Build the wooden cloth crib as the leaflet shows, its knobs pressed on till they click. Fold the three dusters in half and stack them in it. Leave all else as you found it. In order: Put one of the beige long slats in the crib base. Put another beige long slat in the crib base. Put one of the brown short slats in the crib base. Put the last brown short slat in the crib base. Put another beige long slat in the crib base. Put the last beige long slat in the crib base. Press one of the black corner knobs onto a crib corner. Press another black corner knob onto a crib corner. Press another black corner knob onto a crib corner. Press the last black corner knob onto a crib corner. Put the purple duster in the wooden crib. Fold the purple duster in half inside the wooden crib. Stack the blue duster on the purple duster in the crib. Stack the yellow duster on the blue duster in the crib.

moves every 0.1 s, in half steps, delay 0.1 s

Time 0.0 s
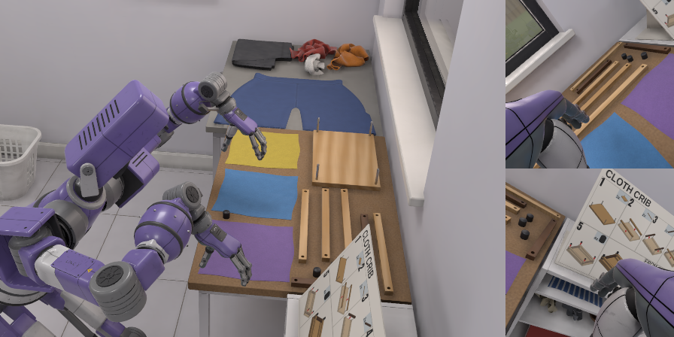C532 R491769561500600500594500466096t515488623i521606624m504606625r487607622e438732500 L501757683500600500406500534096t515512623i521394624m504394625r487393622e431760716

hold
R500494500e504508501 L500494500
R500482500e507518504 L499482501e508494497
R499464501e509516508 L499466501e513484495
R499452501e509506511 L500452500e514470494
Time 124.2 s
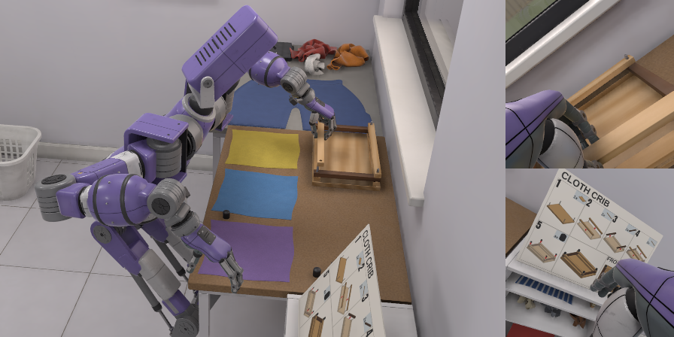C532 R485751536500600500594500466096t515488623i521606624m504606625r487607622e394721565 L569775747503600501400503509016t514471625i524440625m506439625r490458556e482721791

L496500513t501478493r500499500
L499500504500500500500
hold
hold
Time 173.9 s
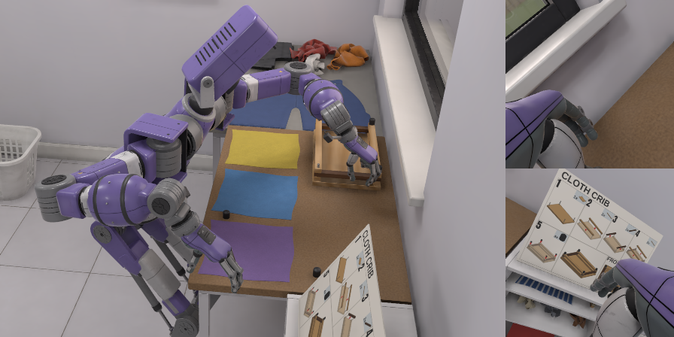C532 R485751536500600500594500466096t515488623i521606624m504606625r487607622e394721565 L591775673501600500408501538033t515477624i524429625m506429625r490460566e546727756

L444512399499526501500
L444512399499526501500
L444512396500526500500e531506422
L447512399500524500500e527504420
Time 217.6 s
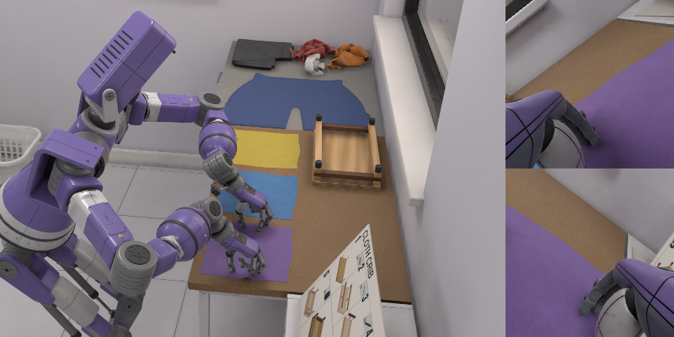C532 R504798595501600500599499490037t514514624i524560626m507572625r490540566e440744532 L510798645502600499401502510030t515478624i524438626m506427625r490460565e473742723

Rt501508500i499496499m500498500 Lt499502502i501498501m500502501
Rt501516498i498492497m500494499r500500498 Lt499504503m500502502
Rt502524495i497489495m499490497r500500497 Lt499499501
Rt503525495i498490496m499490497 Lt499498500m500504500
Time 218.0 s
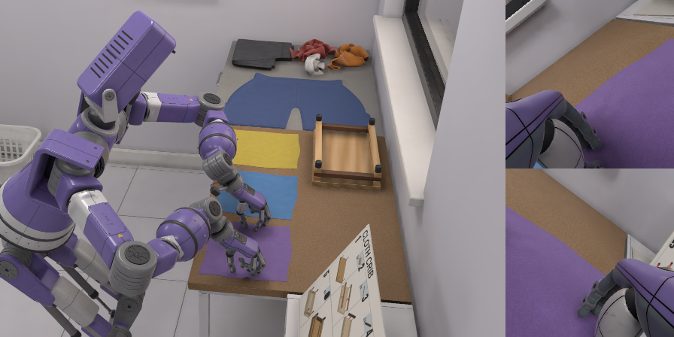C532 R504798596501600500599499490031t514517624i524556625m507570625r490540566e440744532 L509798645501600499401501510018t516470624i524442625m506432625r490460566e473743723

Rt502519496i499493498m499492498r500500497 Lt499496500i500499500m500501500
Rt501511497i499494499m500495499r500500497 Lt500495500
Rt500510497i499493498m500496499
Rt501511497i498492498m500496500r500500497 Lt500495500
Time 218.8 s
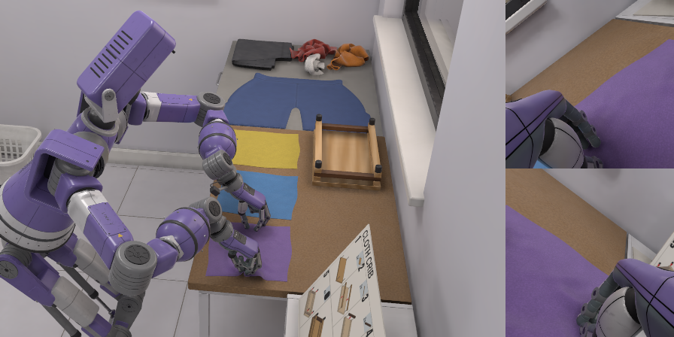C532 R504799596501600500600499490000t515540621i522546624m506554622r490540559e440744532 L509798645501600499401501510015t515467625i524440625m506432626r490460566e473742723

Rr500501498 Lt503476491i498512496m499512496
Rt504510497 Lt502480492r500500497
Rt505511497i500491496m500497500r500501499 L500504500i499507497r500500497
Rm500497499r500501499 Lr500500497
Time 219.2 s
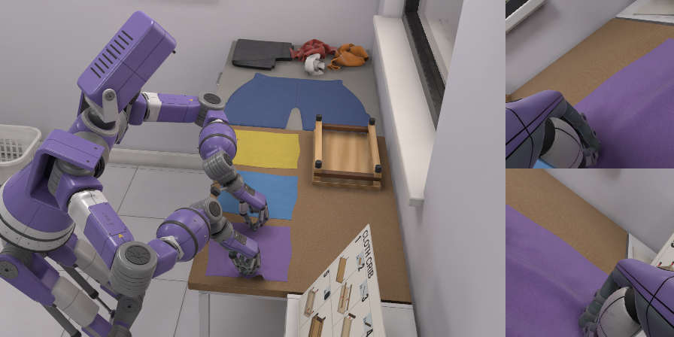C532 R504799596501600500600499490000t511541621i519545624m506551622r490542556e440745532 L509799645501600500401501510000t515453621i523447624m506443622r490460563e473743723

Lt500506503i501501501m501499503r500500504
Rt505512496m500496498
Lt500504503i500501501m501500502
Lt500500502i500503501m500503501
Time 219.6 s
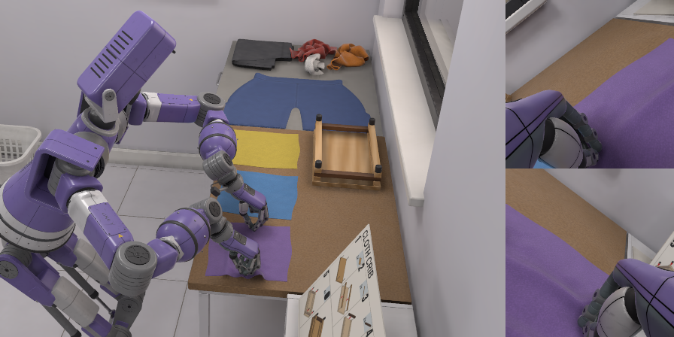C532 R504799595501600500599499490000t512541621i521545624m506551622r490543555e440744532 L509799645501600500401501510000t515457623i524447625m506444624r490460565e473743723

Lt500498501
Lt501496501i500504500m500504501
R501496501 L499502499t501496500i500505499m500505500
R500492500 L499496499m500505500
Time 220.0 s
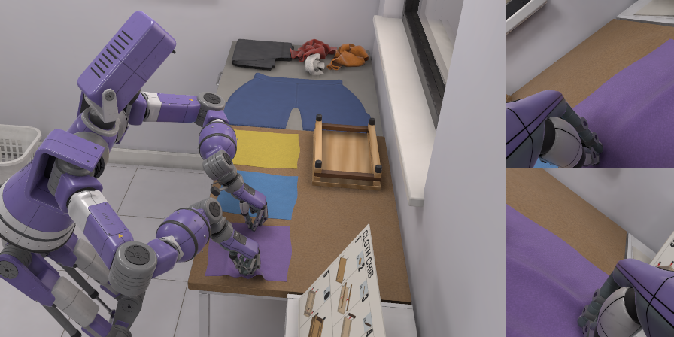C532 R504799595501600500599499490000t512541621i521545624m506551622r490543555e440744532 L510798645501600500401501510000t514457625i524449626m506445625r490460566e473742723

R500484500 L497488500m500506500e503486500
R500478500 L497480500m500507499
R500472500 L500472500t501487496i498505498m499505497r500500499
R500474500t503498503i503501501m500500503r500497511 L500474500t502478492i496508497m499508494r500500497
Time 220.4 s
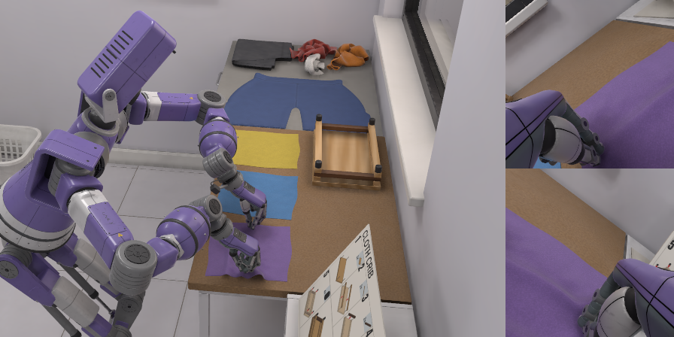C532 R504796596501600500600499490000t512542621i521545624m506551622r490543555e440743532 L509796645501600500401501510000t515458626i525451625m507449627r490460566e473740723

R500482500i503505502 Lt503472489i495511496m498511493
Rt503499502m500499502 L500494500t501501499i499499500m500501499r500500497
Rt502503501
R500500500t502507498i499497499m500497498r500501500 L500500500r500500501
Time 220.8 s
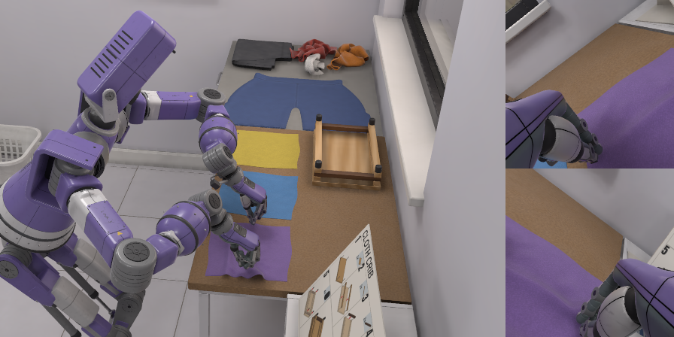C532 R504792596501600500600499490000t514539624i524550626m506552625r490540566e440742532 L509793645501600500401501510000t513454625i523450626m503449626r490460563e474739723

Rt502515495i498493497m499493496r500500497 Lt502494498i500503499m501504498r500500501
Rt502515494m499492496 Lt501496499i500502500m500503499r500500499
Rt501509497i499496498m500495498r500500497
Rt501502500i500499500m500498500r500500497 Lm500502499r500500499
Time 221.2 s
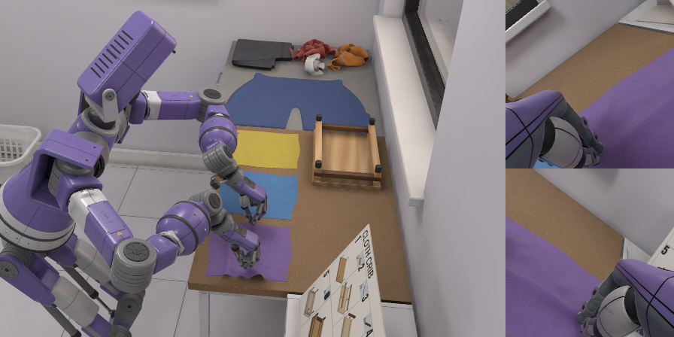C532 R504792596501600500600499490000t514543624i523549625m506550625r490540564e441742532 L509792645501600500401501510000t515457625i524450626m506449626r490460563e474739723

Rt501502499r500500497 Lt500497499i499501499r500500501
Rt501502499m499498499r500500497 Lr500500502
Ri499499499m500498499r500501499
Ri499498499 Lt501496499
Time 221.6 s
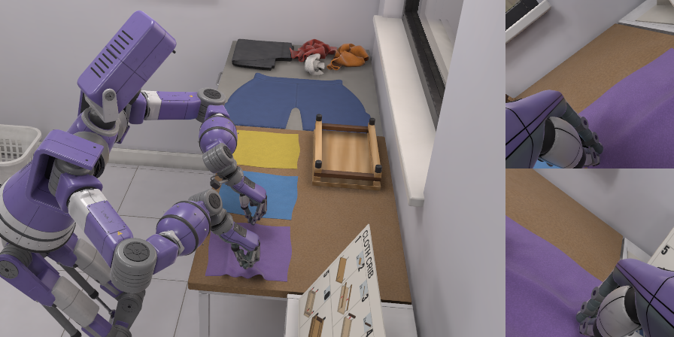C532 R504792596501600500600499490000t515542624i524550626m506550625r490540560e441742532 L509793645501600500401501510000t515458625i524450625m507449626r490460563e474739723

Rt501504499 Li500502500
Lt501496498m499502499r500500499
Rt501504499i500501500 Lt500497498
Lt500498499i499502499m499501499
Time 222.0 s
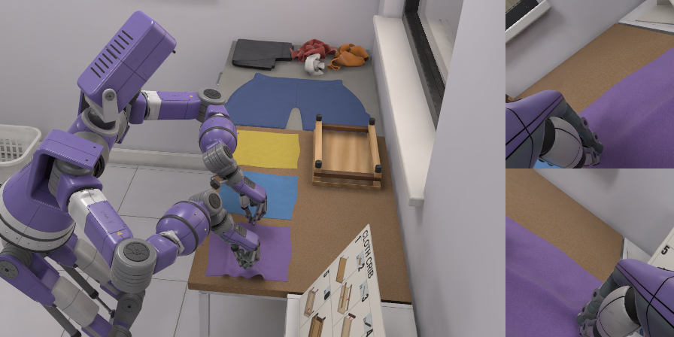C532 R504792596501600500600499490000t514540624i523548625m506550625r490541560e441742532 L509793645501600500401501510000t515457625i524449626m506449626r490460564e474739723

Lt501497499m500502499
Lt501496499
Ri501501500 Lt501494499i499502499m500503499r500500499
hold
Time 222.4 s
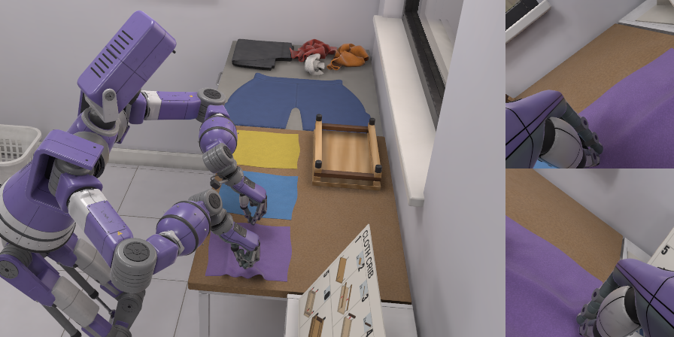C532 R504792596501600500600499490000t514540624i523548625m506550625r490541560e441742532 L509793645501600500401501510000t515458624i524450625m506449625r490460563e474739723

Rt501503498 Lt501495499r500499498
Ri500502500r500500501 Lt501497498i500502499m500502499r500499499
Lr500500501
hold
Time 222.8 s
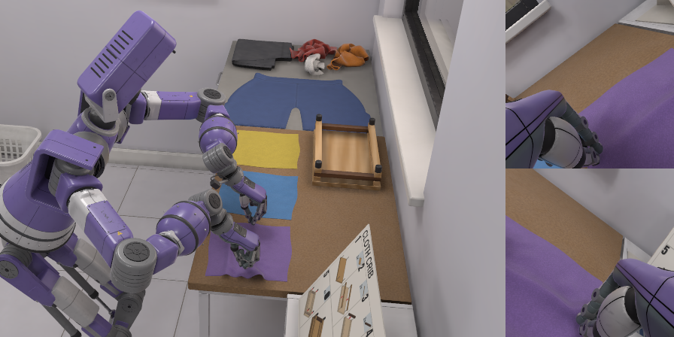C532 R504792596501600500600499490000t514540624i523547625m506550625r490541560e441742532 L509793645501600500401501510000t514457625i524450625m506449626r490459561e474739723

Ri501502500 Lt501495499r500500501
R500504500t500496502i503510503m500507502 L497504500t500503501i501494502m500494501
R503508500500498500500t500474504i504528505m501529504r500500502 L494508500500498500500t500526504i503474505m501472504r500500502
R503512500t500457502i503545503m502548502r500499504 L493510502t500547501i501454502m501453501r500501503
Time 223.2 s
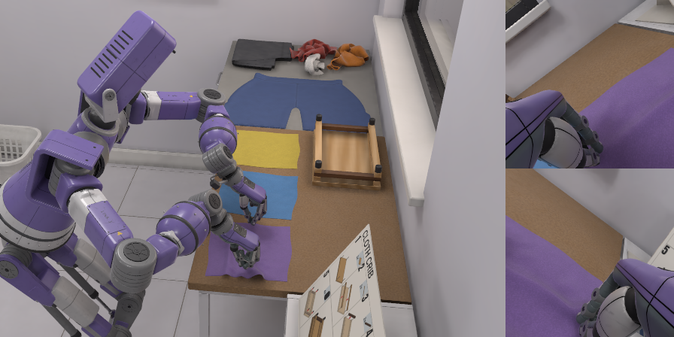C532 R504793596501600500600499490000t514538624i524551626m506553626r490541561e440742532 L509793645501600500401501510000t515458625i525447626m506446626r490459563e474739723

R503512500500498503500t500455498i499545498m500540499r500499505 L493510499501498501500t500547499i500460500m500460500r500501503
R501510499i498530496m499528496 L494508500501498501500i498470496m500472496
Rt501487497i498517496 Li498487497
Ri499508498m499507499 Lm500494498
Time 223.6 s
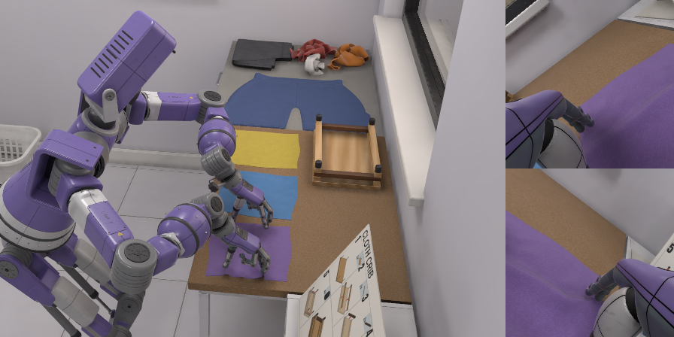C532 R504795595500600500600500491092t514492624i525598627m507599626r490540566e441743532 L508795645500600500400500509090t515507624i525402627m507400626r490460566e474740723

Rt501500500 Lt500502500i499497499
Rm500501500
hold
hold
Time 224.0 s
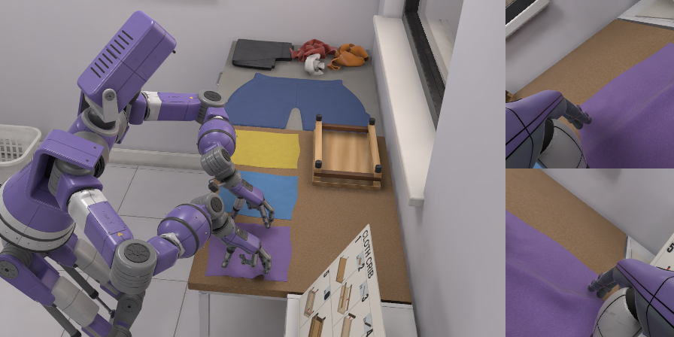C532 R504795595500600500600500491096t515491624i524603625m506603626r490540566e440743532 L508795645500600500400500508096t515510624i524398626m507397625r490460566e474740723

R500508500499500499500 L500508500
R500514500 L500514500500500497500
R499516501500498497500 L500518500
R500514500 L500516500
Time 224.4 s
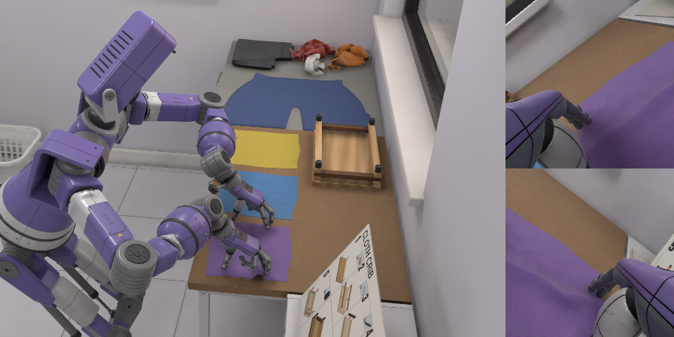C532 R504797595500600500600500491096t515491624i524603625m506603625r490540566e440744532 L508797645501600500400501508096t515510624i524399626m507397625r490460566e473741723

R500512500 L500512500
R500508500 L500508500499500499500
hold
R500504500
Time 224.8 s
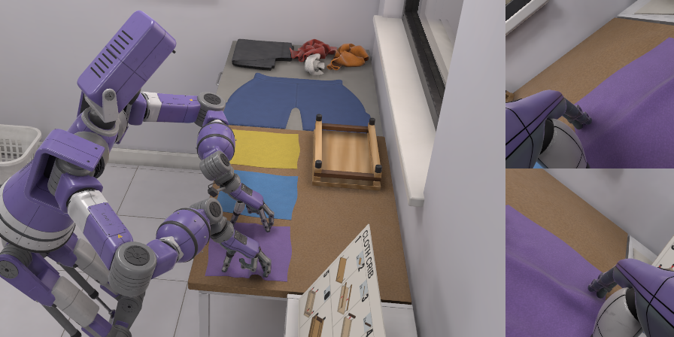C532 R504798595502600500600498492096t515491624i524603625m506603625r490540566e440745532 L508799645502600500400502508096t515510624i524399626m506397625r490460566e473743723

hold
Rt500507501i500495500m500495500 Lt501493501i500503500m500506501
Rt500513501i500490500m500489500 Lt501488501i500508500m500512501
Rt500514501i500489500m500488500 Lt500487501i500508499m500512500
Rt500513500i500489499m500487500 Lt500490500m500511500
Rt500512500i500495500m500487500 Lt500491500i500507499m500511500
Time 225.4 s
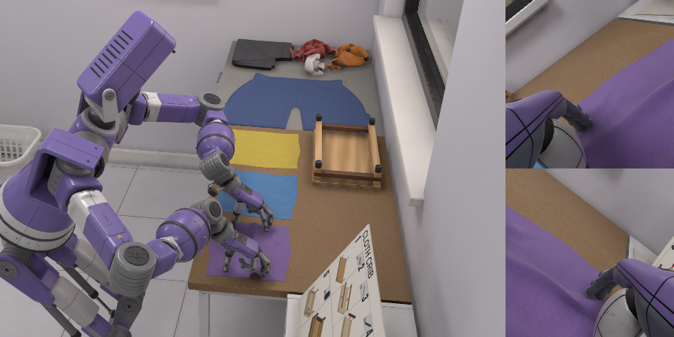C532 R504798595501600500600499492084t515497624i524594625m506597625r490540566e440745532 L508798645502600500400502508083t515504625i524406627m506404626r490460566e473743723

Rt500506500i500495500m500495500 Lt500489500i500504500m500505500
Rt500508500i500496500m500495500 Lt500494500i500506500m500505500
R500504500t500504500i500499500m500499500 Li500504500m500505500
Rt501522499i499492500m500490499r500500498 Lt500491500i500504500
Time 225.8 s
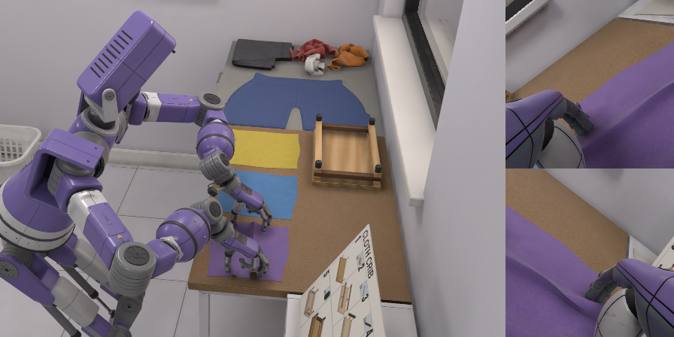C532 R504798595501600500600499492071t515502624i524586625m506590625r490540566e440745532 L508798645502600500400502508071t515498624i524412625m506411625r490460566e473743723

Rt503540494i499483499m500481497r500500497 Lt501471498i499513499m500514498r500499498
Rt504552487i498475497m500474495 Lt503453491i499521497m499523495r500500497
Rt504542488i499479496m500480496r500500497 Lt504451487i499523496m499524494
Rt501517495i499485497m500486498r500500497 Lt503466489i499518496m499519495r500500497
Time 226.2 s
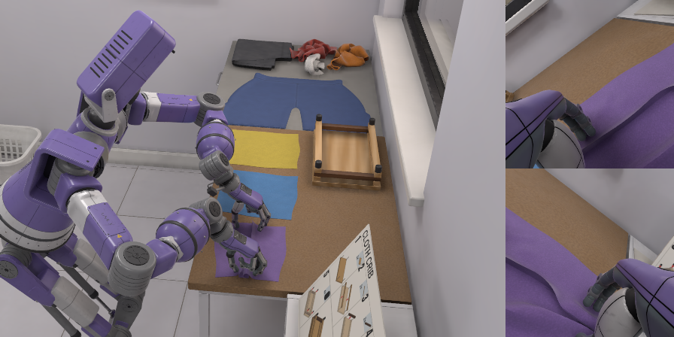C532 R504799595501600500600499492022t517535620i523571625m506572622r490540564e440745532 L507798645501600500400501508040t515479624i523426625m506424624r490459564e473743723

Rt499497504i500492499m500494501 Lt501493498i499511498m500511499r500500497
Rt498491505i500496500m500497501r500500497 Lt499506504i500506500m500505501
Rt498489506i501498501m500499502 Lt498511505i500503501m501502502r500500497
Rr500501497 Lt498510505m500500502
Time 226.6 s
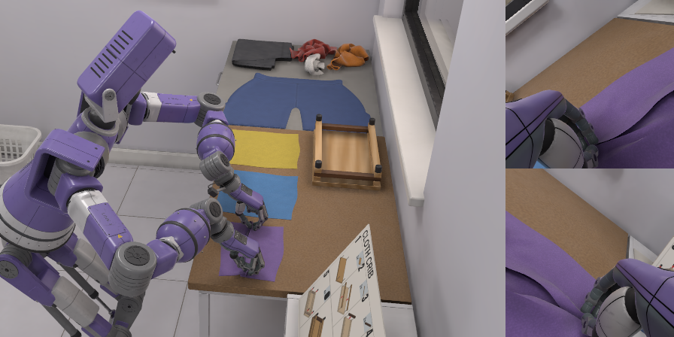C532 R504799595502600500600498492001t517546619i523560623m506562622r490540561e440745532 L508799645502600500400502508001t518455618i522439623m506439622r490460561e473743723

Rt499493503 Lt498508503i501500501r500499497
Rr500501499 Lt499505502i501500501
Ri500501501r500501501 Lt500504501m500500501r500498500
Rt499494502i500503501m500502501 Lt500505501i500498501m501498501r500499501
